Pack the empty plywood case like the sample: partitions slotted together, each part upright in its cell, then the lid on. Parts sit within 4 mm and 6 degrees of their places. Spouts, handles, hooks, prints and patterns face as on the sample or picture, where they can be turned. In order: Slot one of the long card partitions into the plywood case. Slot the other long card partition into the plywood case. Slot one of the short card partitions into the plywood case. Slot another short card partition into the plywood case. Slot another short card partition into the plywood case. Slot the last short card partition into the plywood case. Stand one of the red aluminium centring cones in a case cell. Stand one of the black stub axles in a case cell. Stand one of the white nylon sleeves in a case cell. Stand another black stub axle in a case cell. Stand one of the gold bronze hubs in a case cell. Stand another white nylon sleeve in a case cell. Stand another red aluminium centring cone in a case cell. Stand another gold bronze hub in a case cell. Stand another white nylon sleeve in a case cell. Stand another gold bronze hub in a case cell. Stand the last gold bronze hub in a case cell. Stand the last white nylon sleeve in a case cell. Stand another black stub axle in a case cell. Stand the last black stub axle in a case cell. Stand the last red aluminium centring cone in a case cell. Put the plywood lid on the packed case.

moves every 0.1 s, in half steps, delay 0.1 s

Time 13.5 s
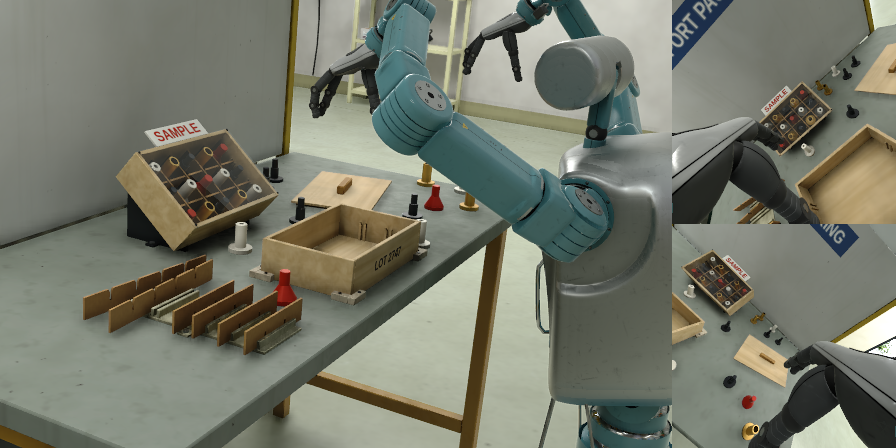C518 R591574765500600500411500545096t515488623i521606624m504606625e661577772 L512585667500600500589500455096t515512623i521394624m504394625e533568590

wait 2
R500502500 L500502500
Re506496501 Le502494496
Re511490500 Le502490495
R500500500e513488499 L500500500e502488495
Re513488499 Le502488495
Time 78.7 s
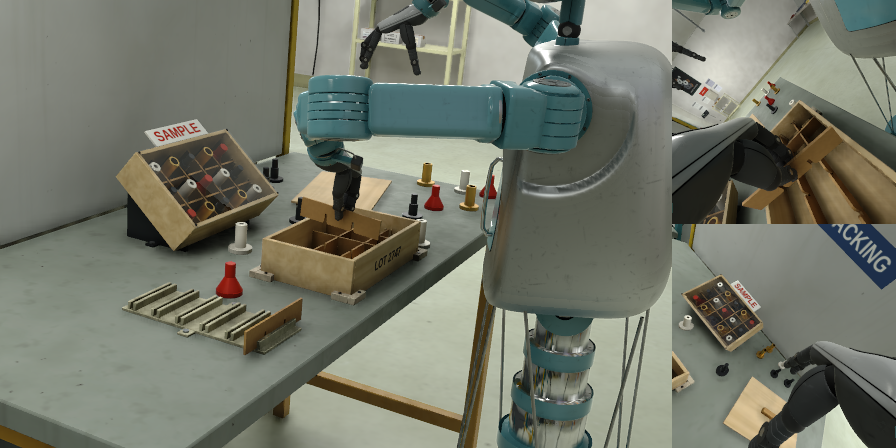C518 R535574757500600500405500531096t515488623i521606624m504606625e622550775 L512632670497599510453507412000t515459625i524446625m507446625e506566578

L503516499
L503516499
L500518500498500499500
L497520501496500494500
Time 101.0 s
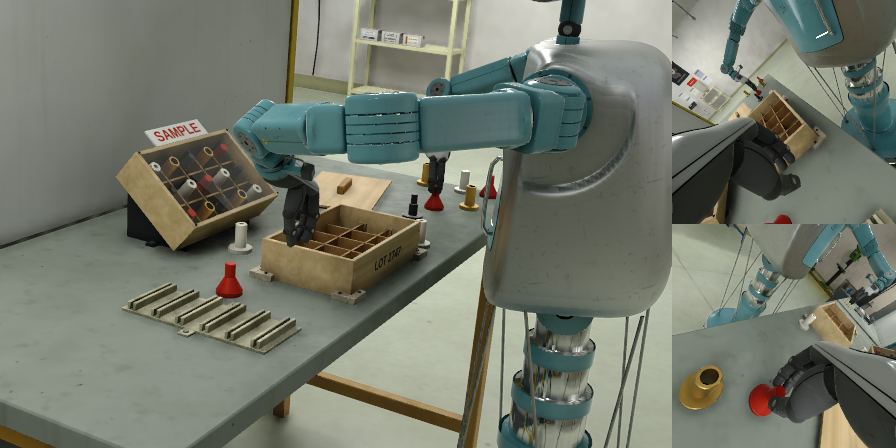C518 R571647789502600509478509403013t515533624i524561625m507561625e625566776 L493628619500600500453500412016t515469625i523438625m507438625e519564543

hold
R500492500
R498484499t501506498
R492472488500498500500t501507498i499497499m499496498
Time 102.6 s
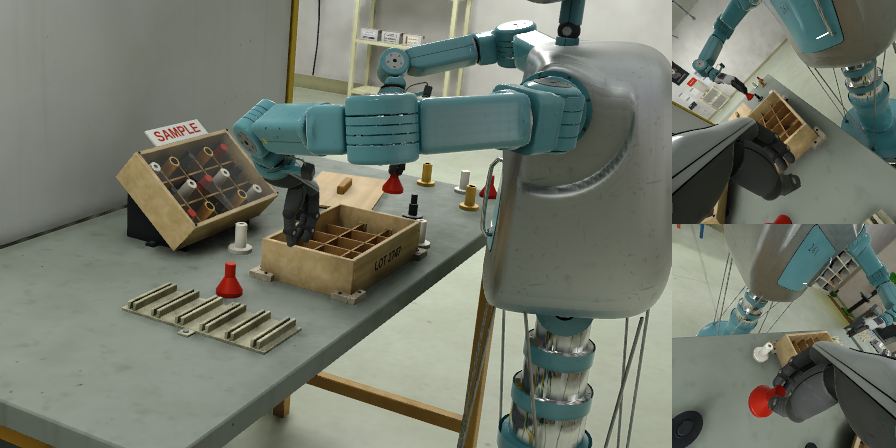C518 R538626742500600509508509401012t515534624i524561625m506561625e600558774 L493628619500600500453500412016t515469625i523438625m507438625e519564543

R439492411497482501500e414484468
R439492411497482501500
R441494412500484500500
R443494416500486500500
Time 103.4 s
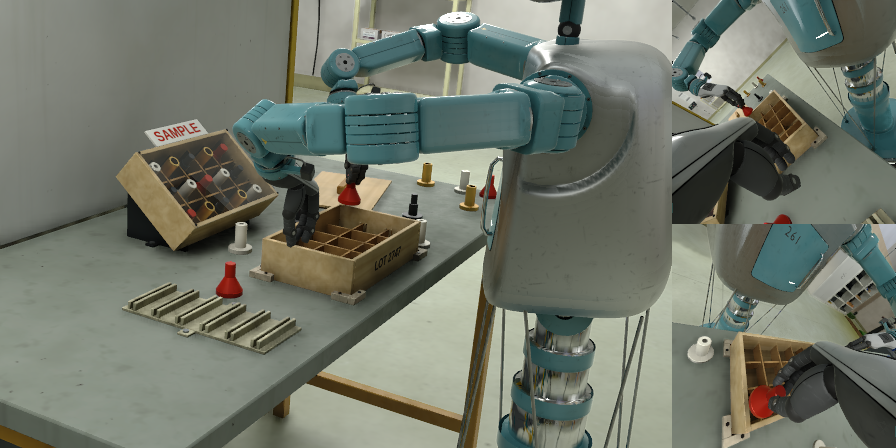C518 R516625711498600508529508405012t515534624i524562625m506561625e568556757 L493628619500600500453500412016t515469625i523438625m507438625e519564543

R498500495
hold
hold
hold
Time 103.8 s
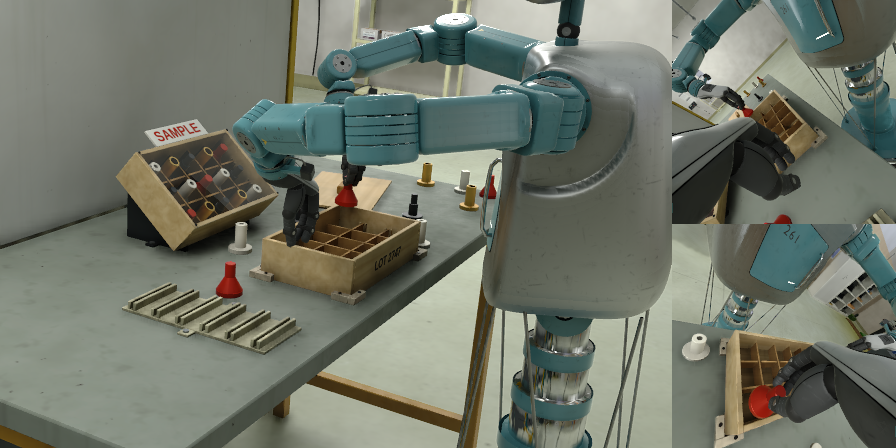C518 R516625710497600508530508405012t515534624i524561625m506561625e568557757 L493628619500600500453500412016t515469625i523438625m507438625e519564543

hold
hold
R501500503
hold
R500500500
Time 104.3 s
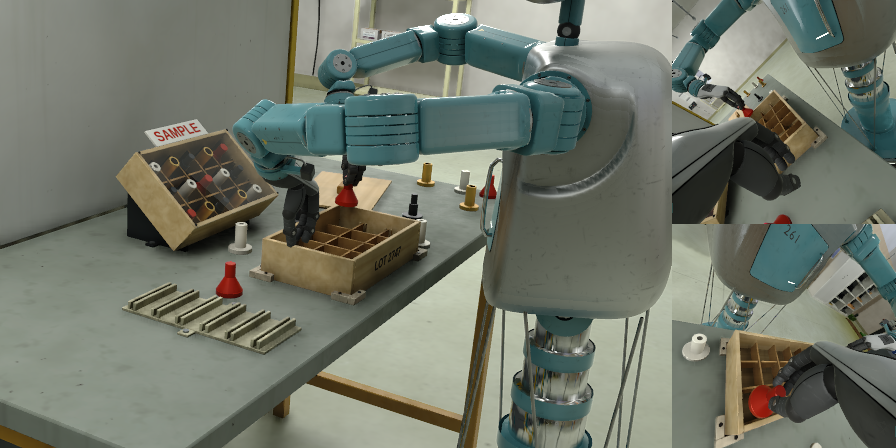C518 R516625710497600508529508405012t515534624i524561625m506561625e568557757 L493628619500600500453500412016t515469625i523438625m507438625e519564543

hold
hold
R501512498499500497500
R499526497495500496500
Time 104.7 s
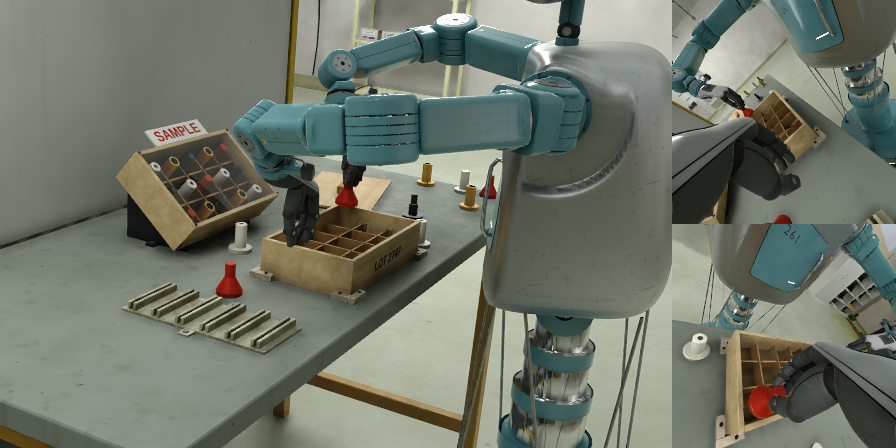C518 R516625710498600508529508405012t515534624i524561625m506561625e568558757 L493628619500600500453500412016t515469625i523438625m507438625e519564543

R499542497
R498554499
R500558500e491526491
R500554500e492524492
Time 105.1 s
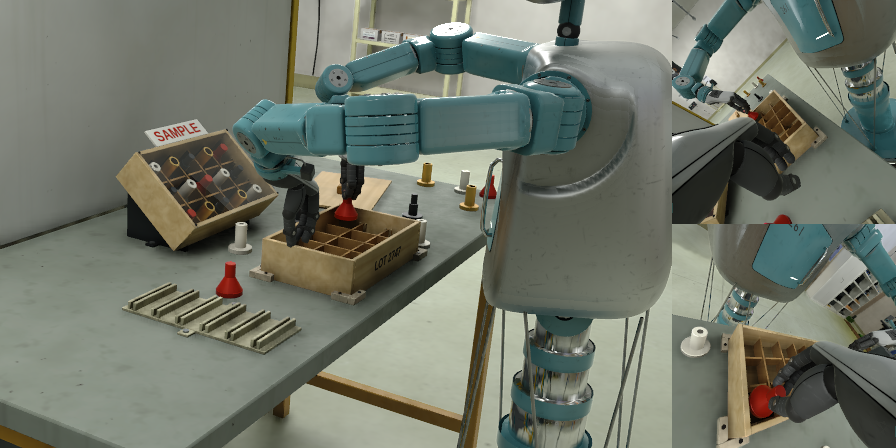C518 R516635710499600506530506405012t515534624i524561625m506561625e566564755 L493628619500600500453500412016t515469625i523438625m507438625e519564543

R501542498e494520493
R502532501
R500518500
R500512500
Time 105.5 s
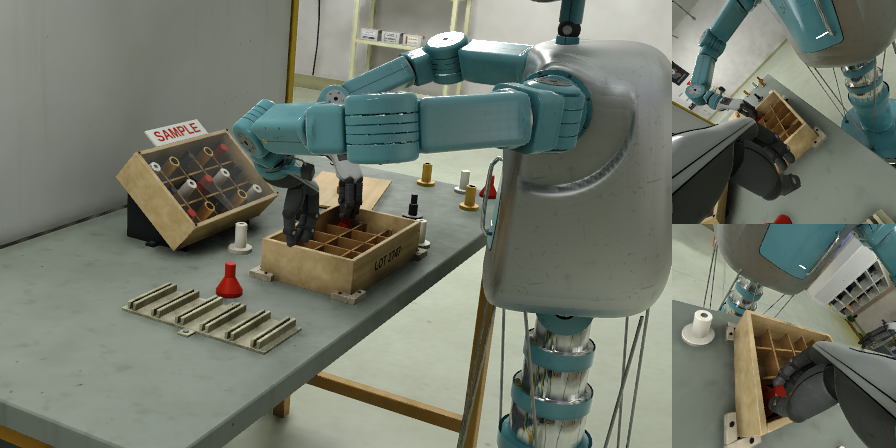C518 R516644710499600506530506405012t515534624i524561625m506561625e565568754 L493628619500600500453500412016t515469625i523438625m507438625e519564543

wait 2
R500502500t500505499i499496499m500498500
R500504500t500502500i500499500m500499500
Rt500499500i500501500m500501500
Rt500499500i500502500m500502500
Rt500498500i500502500m500502500
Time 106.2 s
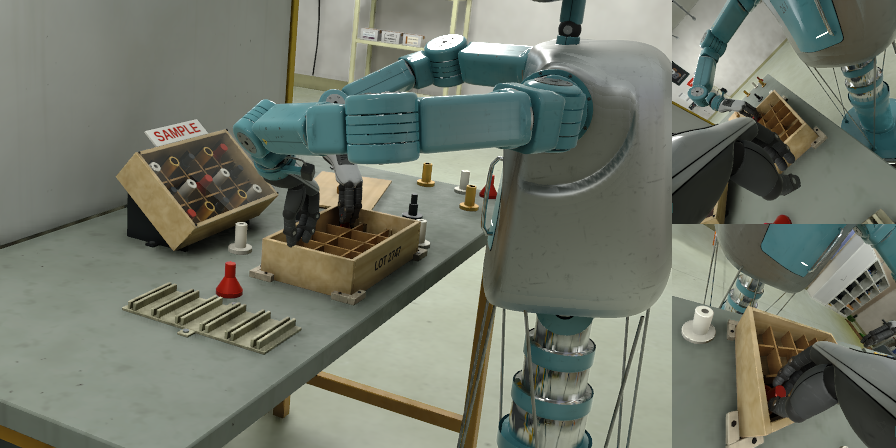C518 R516645710499600506530506405014t515533625i524562625m506561625e565568754 L493628619500600500453500412016t515469625i523438625m507438625e519564543

Rm500502500
R500498500i500501500
R500484500t500499500
R500468500
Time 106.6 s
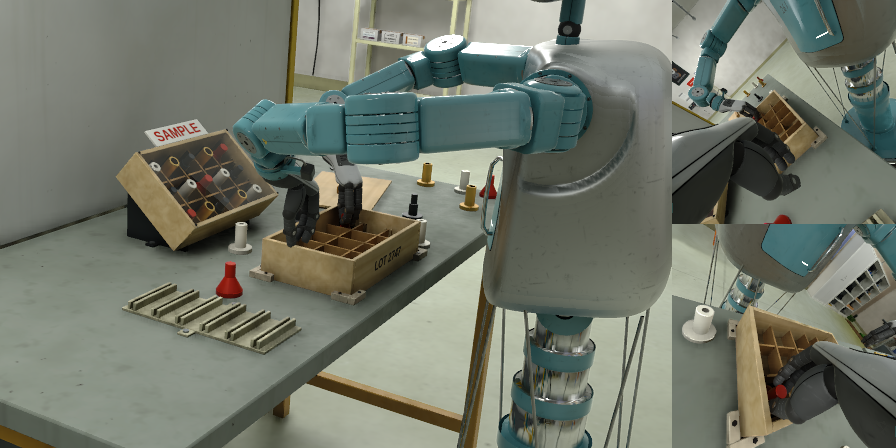C518 R516645710499600506530506405017t515531625i524564625m506563625e565568754 L493628619500600500453500412016t515469625i523438625m507438625e519564543

R500460500t500499500
R498460504500502500500
R493470510498508499500
R486482518498514499500t501499500e503486503
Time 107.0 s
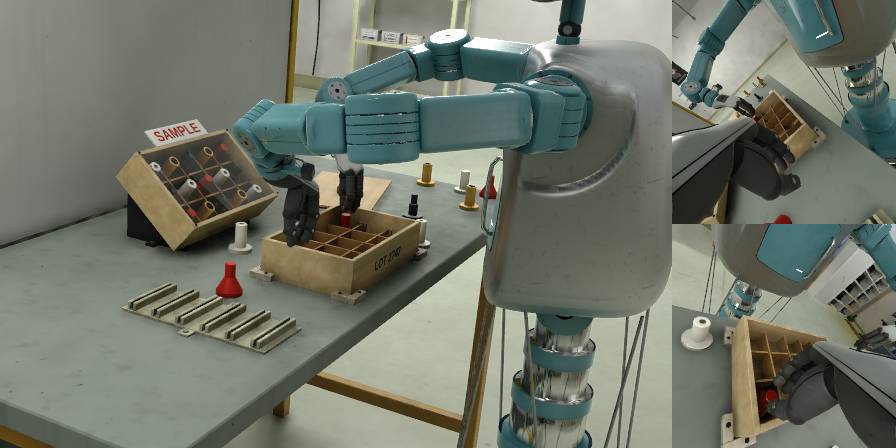C518 R516637710499600506528506404018t514530625i524564625m506563625e567564756 L493628619500600500453500412016t515469625i523438625m507438625e519564543

R478492530496520498500
R469496539496528498500
R466500546496532500500
R465502550496534500500
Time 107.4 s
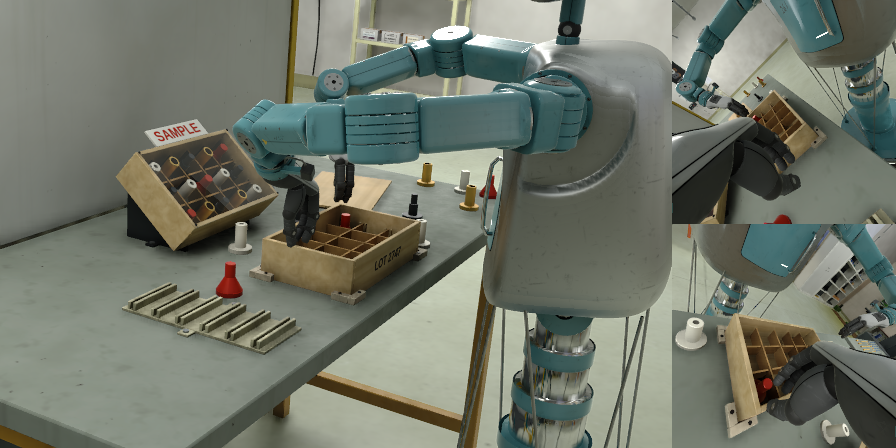C518 R510635717501600503511503401019t515530625i524564625m506563625e568564757 L493628619500600500453500412016t515469625i523438625m507438625e519564543

R462504551496536500500
R462508551495536502500
R463510549495536502500
R463510549497536503500
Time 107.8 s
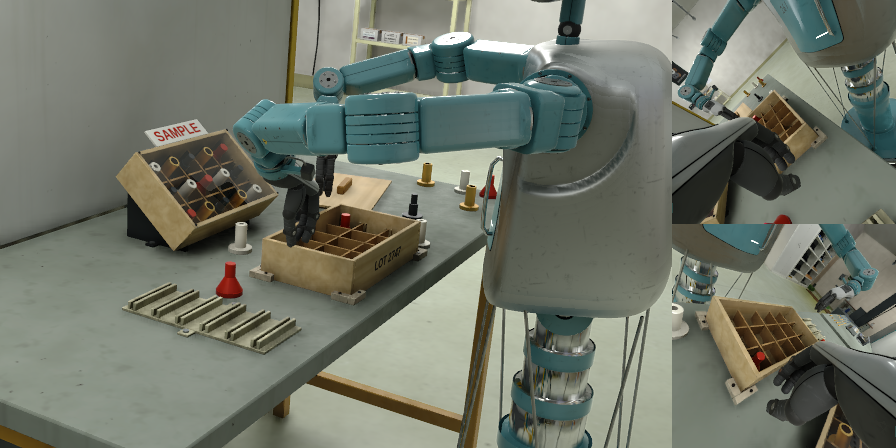C518 R502636728501600499485499401019t515529625i524564625m506563625e569568758 L493628619500600500453500412016t515469625i523438625m507438625e519564543

R465510550497534503500e496510498
R465510548497532503500e495514496
R470510537497528501500e500520496
R479510528497520501500
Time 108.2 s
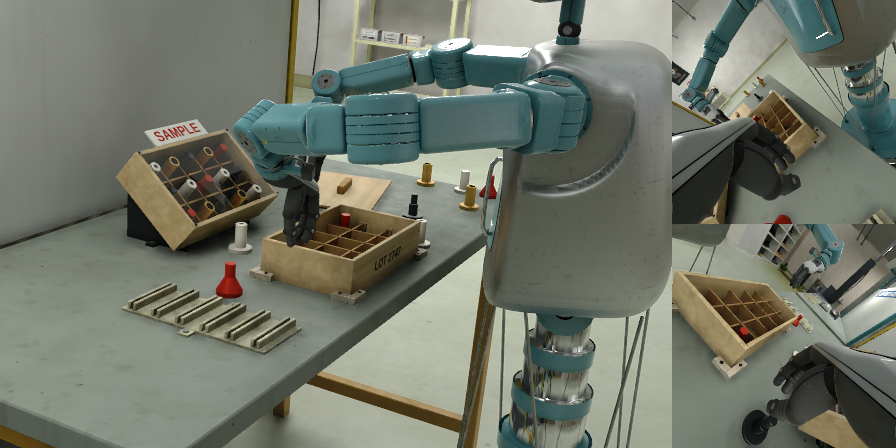C518 R495638738499600496460496408019t515529625i524564625m506563625e569572757 L493628619500600500453500412016t515469625i523438625m507438625e519564543

R488510517499512502500
R494510508
R498508504500502500500
hold
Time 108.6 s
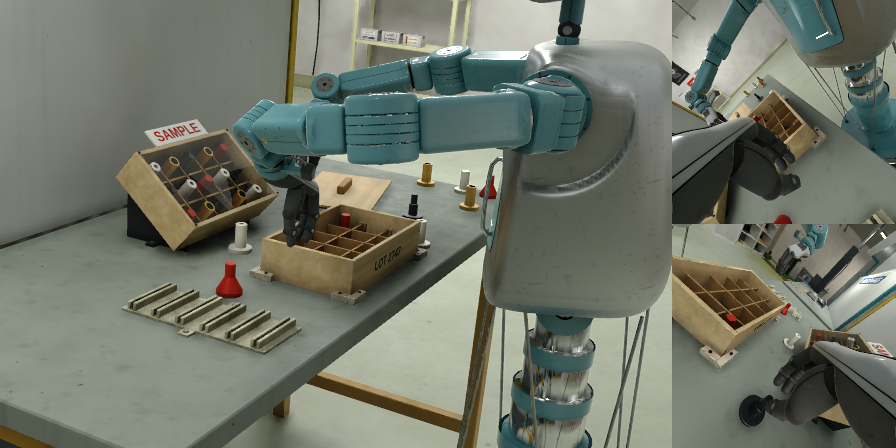C518 R492640742498600495453495412019t515529625i524564625m506563625e568574756 L493628619500600500453500412016t515469625i523438625m507438625e519564543

hold
hold
R500512500
R500524500
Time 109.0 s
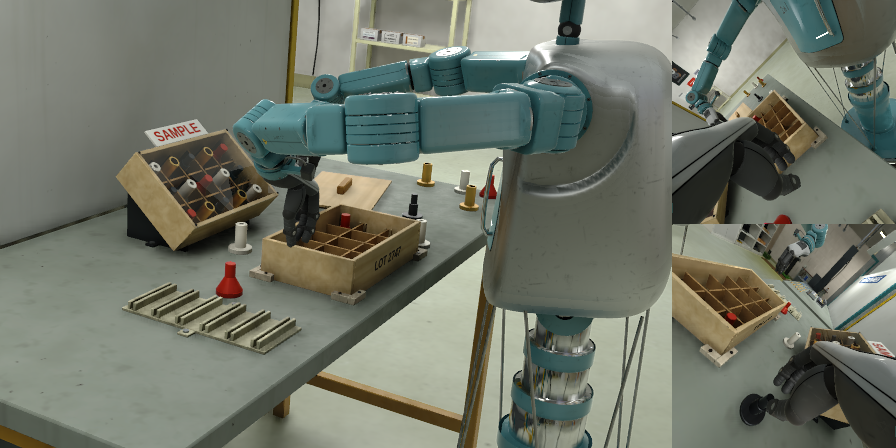C518 R492641742498600495453494412019t515529625i524564625m506563625e568574756 L493628619500600500453500412016t515469625i523438625m507438625e519564543

R500528500502500501500
R500526500
R500516500
hold
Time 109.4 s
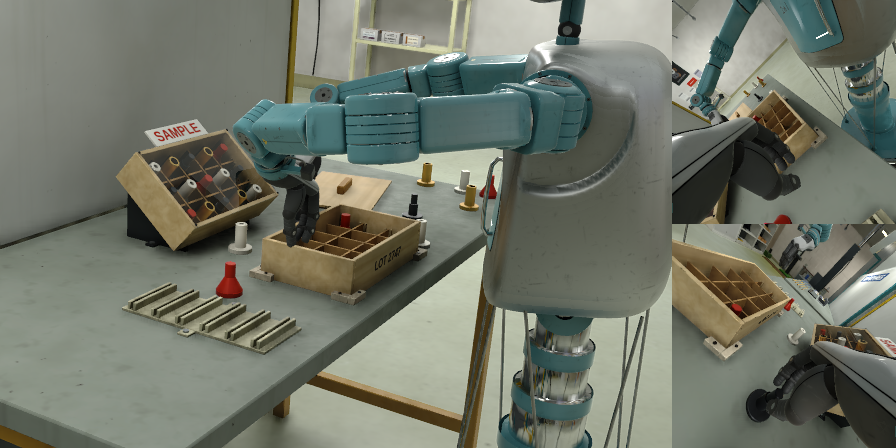C518 R492647742498600495453495412019t515529625i524564625m506563625e567577755 L493628619500600500453500412016t515469625i523438625m507438625e519564543

hold
Rt500504500i500497500m501498500
Rt500506500i500495500m501496500
Ri500495500m500496500
Rt500505500i500494500m500495500
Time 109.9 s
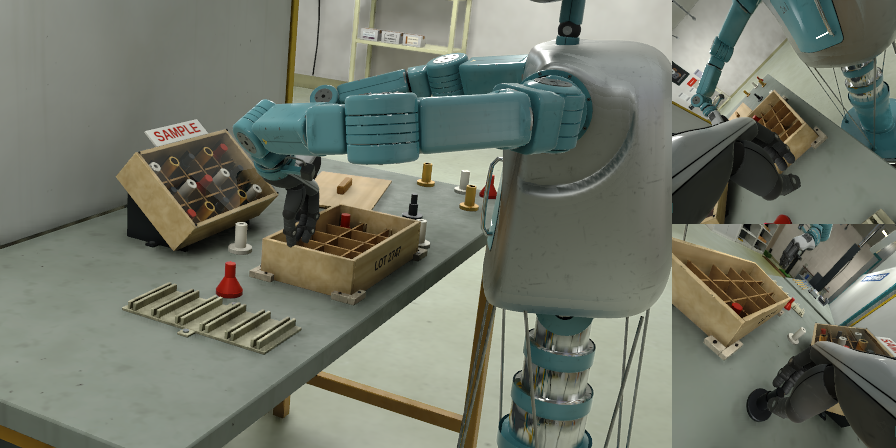C518 R492647742498600496453495412011t515534625i524560626m507560625e567577755 L493628619500600500453500412016t515469625i523438625m507438625e519564543

Rt500501500i500494500m500495500
Rt500503499i500498499m500499500
Rt501510496i499497498m499498498
Rt501517494i498495497m499496497
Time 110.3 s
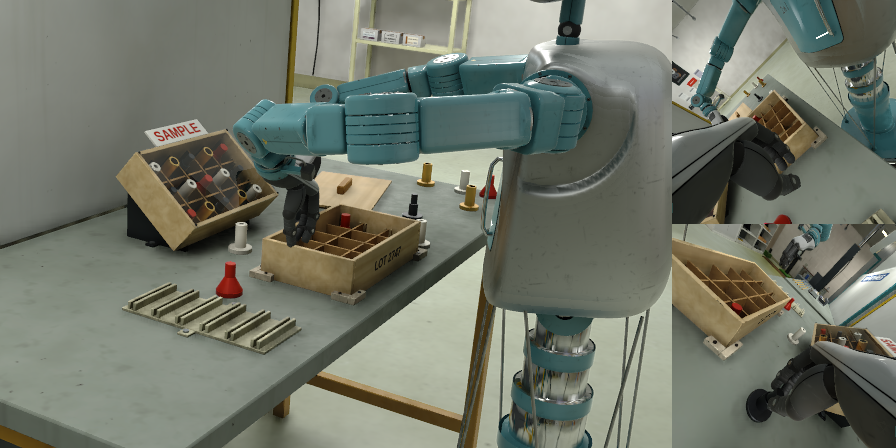C518 R492647742498600496453495412008t515535625i524558625m506559625e567577755 L493628619500600500453500412016t515469625i523438625m507438625e519564543

Rt501517494i498493498m499493497
Ri498492497m500493497
hold
hold
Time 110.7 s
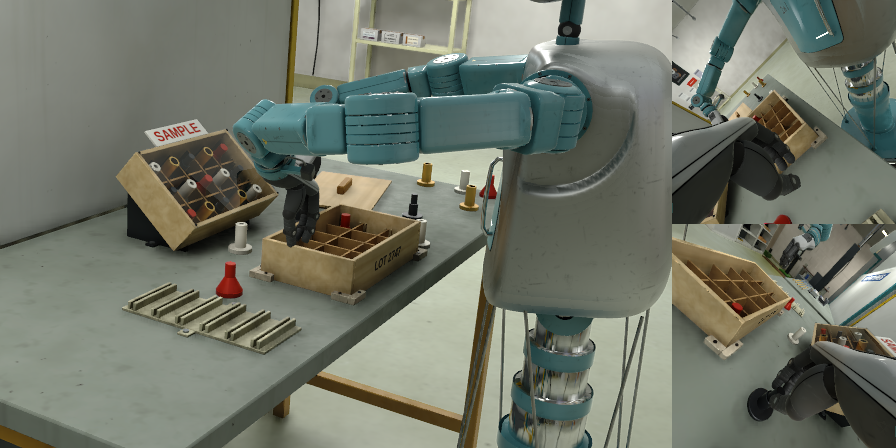C518 R492647742498600496453495412006t515537624i523558625m506558625e567577755 L493628619500600500453500412016t515469625i523438625m507438625e519564543

hold
hold
R498498499
hold
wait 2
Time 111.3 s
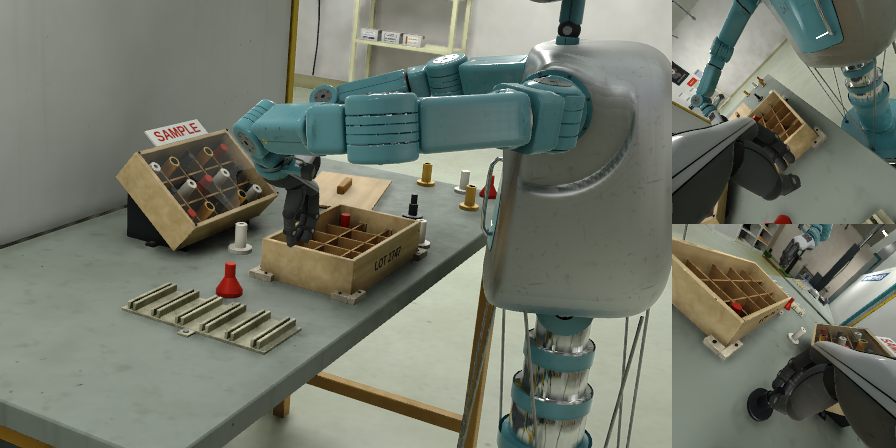C518 R492647742498600496453495412006t515537624i523558625m506558625e567577755 L493628619500600500453500412016t515469625i523438625m507438625e519564543

R500492500
R499484497
R501478487500504500500
R502472475500510500500
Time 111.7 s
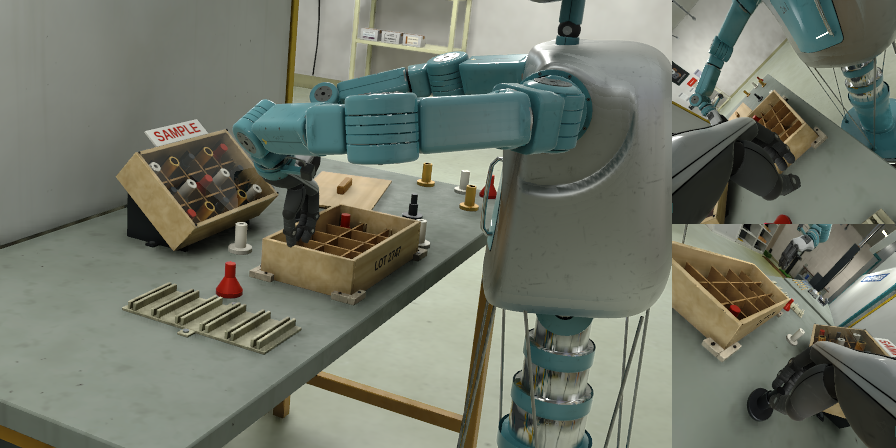C518 R492644740498600496452495412006t515537624i523558625m506558625e568576756 L493628619500600500453500412016t515469625i523438625m507438625e519564543

R507464455500520500500e526458531
R509460436500528500500e530446531
R511456422499532502500e523442523
R511452415497532501500e513432510
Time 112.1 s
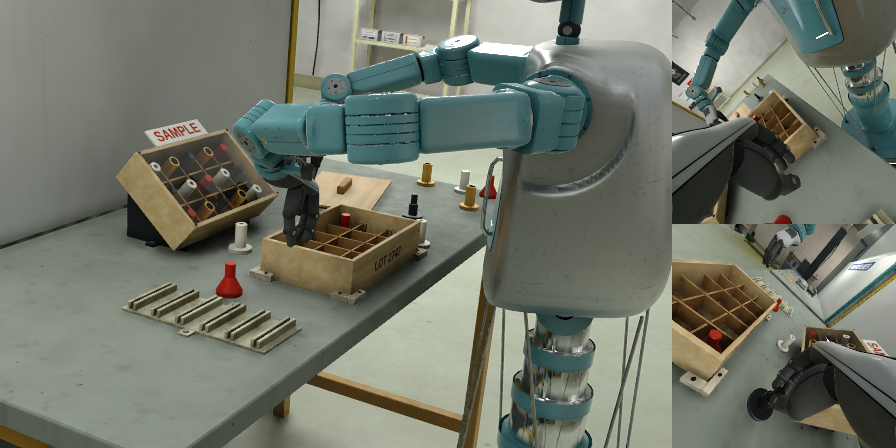C518 R493636728496600497437495423006t515537624i523558625m506558625e574565762 L493628619500600500453500412016t515469625i523438625m507438625e519564543

R511452415498534499500
R511454417498534499500e487416479
R508460427498530499500e485424474
R508468438498526499500e482434466
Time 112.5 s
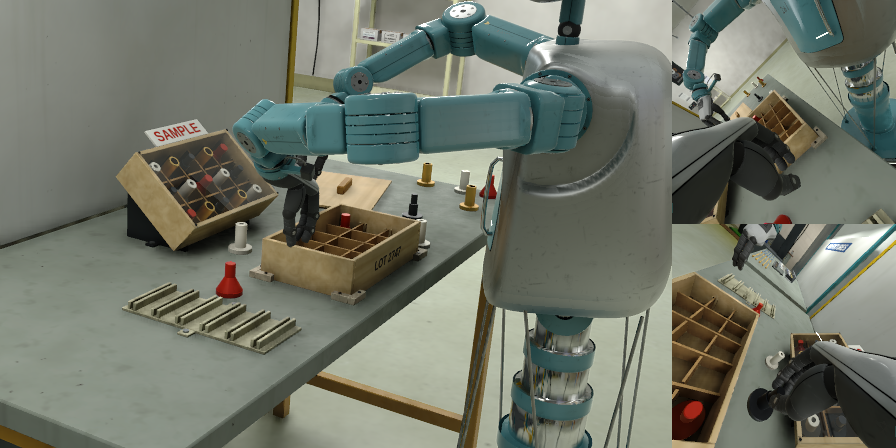C518 R495626711495600497420495440006t515537624i523558625m506558625e572547758 L493628619500600500453500412016t515469625i523438625m507438625e519564543

R508482442498526499500e477444459
R509492441499526497500e476470465
R510496434499526497500e479510484
R509500425500532500500e474538490
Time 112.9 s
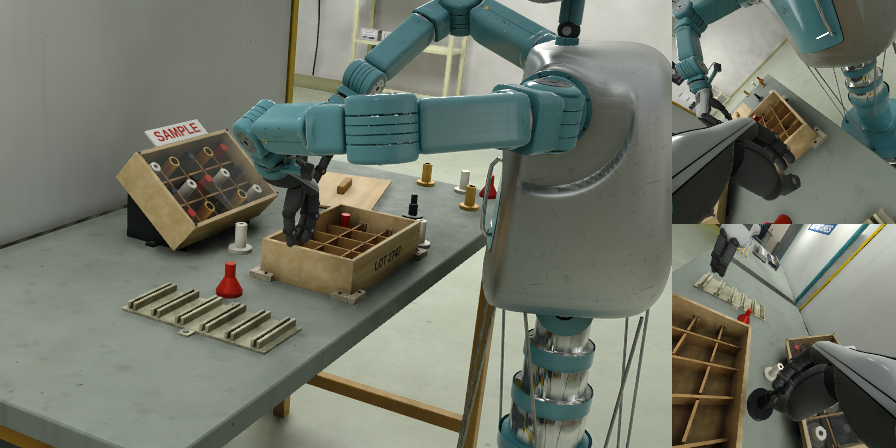C518 R498624697497600498410496456006t515537624i523558625m506558625e567541752 L493628619500600500453500412016t515469625i523438625m507438625e519564543

R507498420499536502500
R506496417499536502500
R507496416499536502500
R510500415499536502500
